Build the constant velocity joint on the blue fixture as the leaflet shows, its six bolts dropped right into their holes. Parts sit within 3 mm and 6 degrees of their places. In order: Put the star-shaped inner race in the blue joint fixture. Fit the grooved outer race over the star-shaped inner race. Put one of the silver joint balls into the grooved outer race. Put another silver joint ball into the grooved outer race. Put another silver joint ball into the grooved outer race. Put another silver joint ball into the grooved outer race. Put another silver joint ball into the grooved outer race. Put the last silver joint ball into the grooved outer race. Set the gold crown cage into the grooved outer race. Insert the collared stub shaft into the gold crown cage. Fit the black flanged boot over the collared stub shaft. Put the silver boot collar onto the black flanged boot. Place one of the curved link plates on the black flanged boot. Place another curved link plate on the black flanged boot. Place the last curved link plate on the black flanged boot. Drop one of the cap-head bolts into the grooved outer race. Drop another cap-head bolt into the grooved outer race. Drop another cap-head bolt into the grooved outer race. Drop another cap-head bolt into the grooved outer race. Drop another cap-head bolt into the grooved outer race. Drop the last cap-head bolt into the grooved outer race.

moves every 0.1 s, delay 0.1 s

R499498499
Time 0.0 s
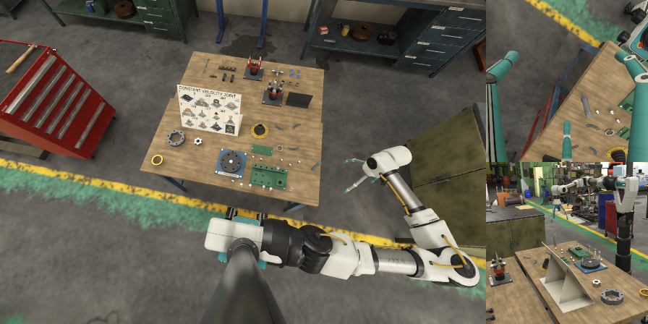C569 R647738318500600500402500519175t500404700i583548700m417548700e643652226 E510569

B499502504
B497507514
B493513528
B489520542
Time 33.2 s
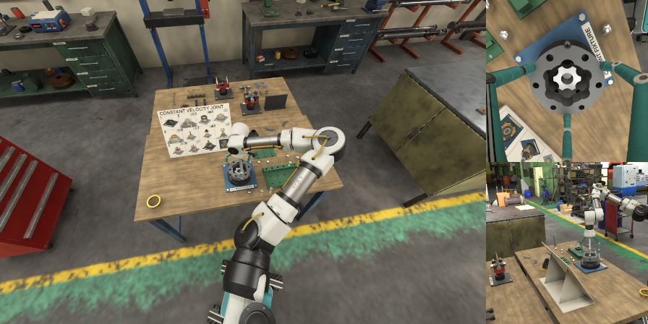C557 R496724387499600499423498436113t500438699i554532700m446532700e570617341 E424556

R501501498
R501501498
R501501498t500524499i467480497m533480497
R501501498
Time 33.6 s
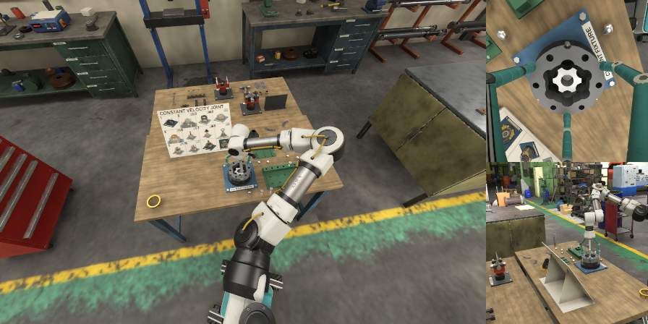C557 R496726387499600499423498436113t500438699i554532700m446532700e569617342 E424556

R501501498
R501501498
R501501498t500525499i466479496m535479496
R501501498
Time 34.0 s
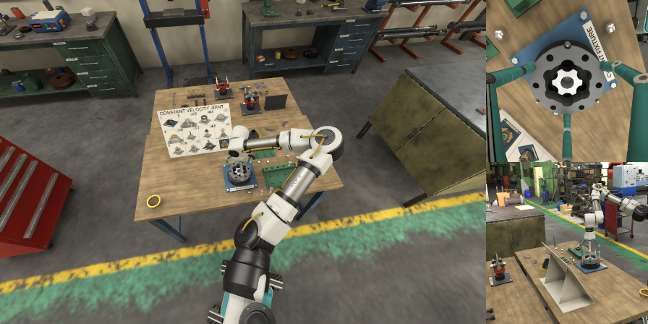C557 R496729387499600499423499436113t500438699i554532700m445532700e569617342 E424556

R501501498
R501501498
R501500498
R501499498
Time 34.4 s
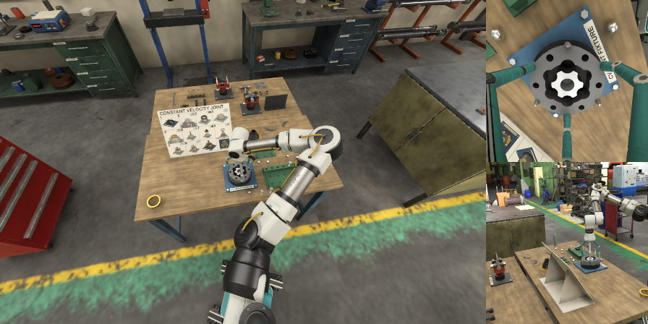C557 R496731387499600499423499436113t500438699i554532700m445532700e568618343 E424556

hold
hold
hold
R501500498t500513500i483489500m517490500
Rt500499500i500500501m500500501
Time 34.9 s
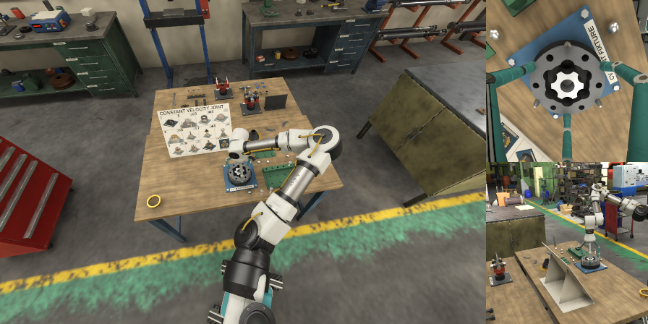C557 R496732387499600499423499436113t500438699i554532700m445532700e568618344 E424556

Ri501500500m499500500
Rt500499500i501500500m499500500
Rt500498500i501500500m499500500
R500499498t500498500i502501500m499501500
Rt500490500i509504499m493504499
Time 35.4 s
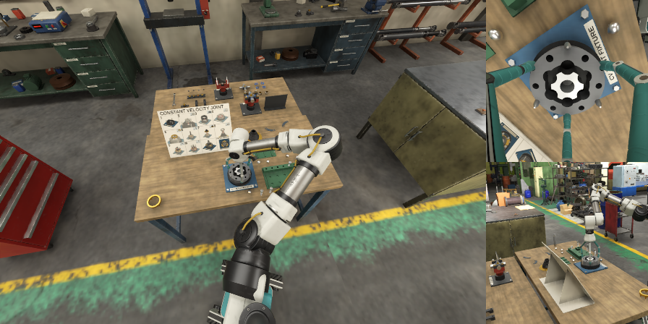C557 R496732388499600499423499436120t500435699i557534701m442534700e568618344 E424556

Rt500489500i509504499m490506499
Rt500493500i505502499m493503499
Rt500499500m499500500
Rt500501500
Rm502499500
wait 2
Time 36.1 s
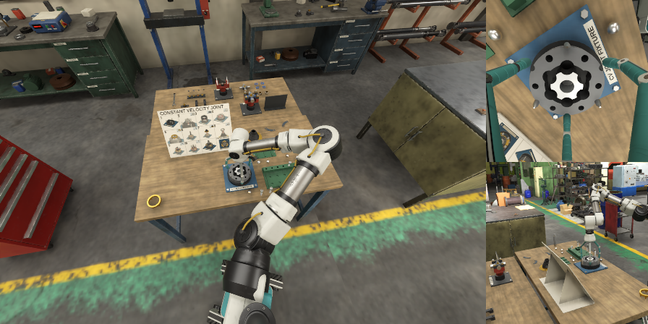C557 R496732388499600499423498436136t500425699i564537699m436537700e568618345 E424556

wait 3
R499499499
hold
hold
R500499499
hold
hold
R500487499e503503499
R502475500
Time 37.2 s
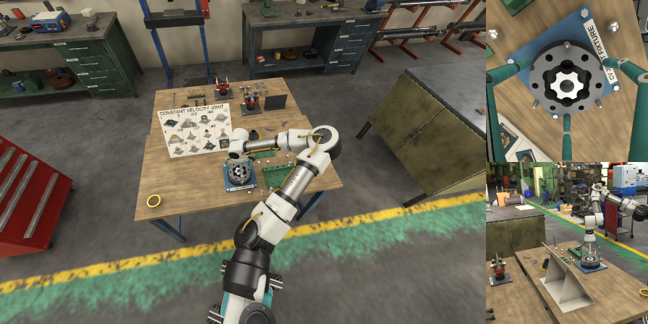C557 R495732388499600499423498436136t500425699i564537699m436537700e568618345 E424556

R510464507
R522460516t500503500i497498500m502499500
R536469527500500499500t500509500i493496500m507496500
R547482536t500513500i489494500m510494500
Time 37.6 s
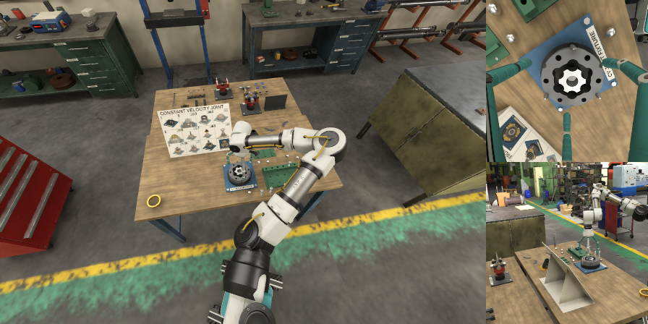C557 R501721393499600500423499436128t500430699i561535699m439535700e572616340 E424556

R554498541t500513500i489494500m510494500
R555510544501500499500t500513500i489494500m510494500
R551524540t500512500i489494500m510494500
R544534534t500512500i489494500m510494500
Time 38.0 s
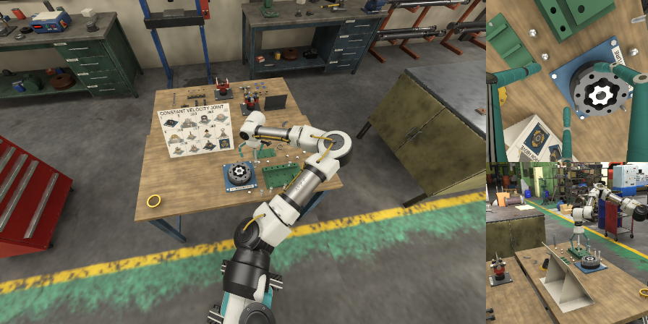C556 R518723406499600499423499436095t500448699i546527699m452527699e574618338 E424556

R531538523t500512500i490494500m511494500
R519535513t500512500i490494500m511494500
R508523505t500512500i490494500m510494500
Rt500512500i490494500m510494500
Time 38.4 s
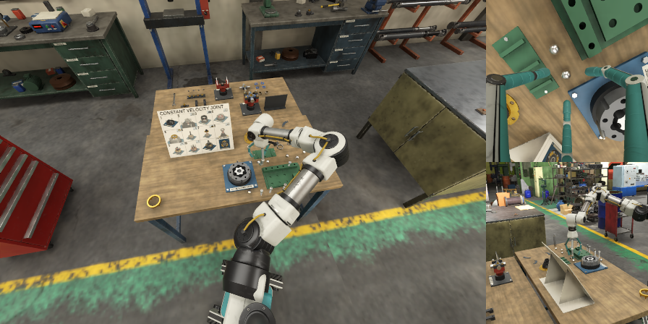C557 R526734412500600500423499436063t500464699i533519699m466520700e573622341 E424556

R500503499t500505500i490494500m510494500
Rt500505500i496497500m505498500
Ri496498500m505498500
Rt500505499i495497499m505497499
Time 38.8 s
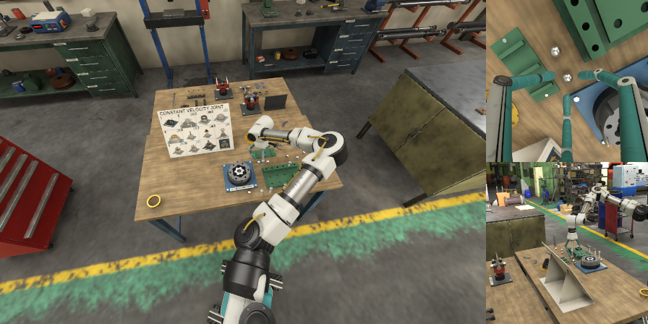C557 R526735412500600500423500436044t500472699i525514699m475515700e573622341 E424556

R500503499t500501500i498499500m502499500
R500511498t500505499i495497499m506496499
R500517498t500499501i501501501m499500501
R499520498
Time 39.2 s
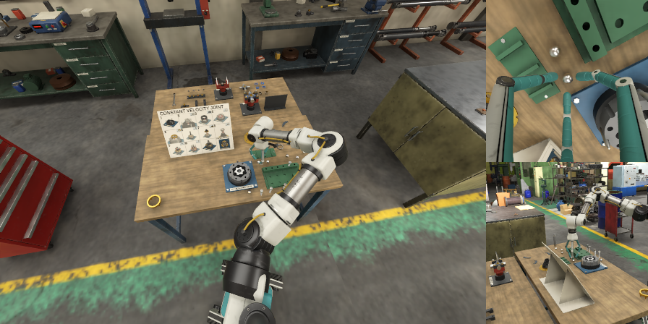C557 R526738412500600500423500436034t500476699i520512699m480512699e573623342 E424556

R499516498
Rm499501500
hold
R500500499
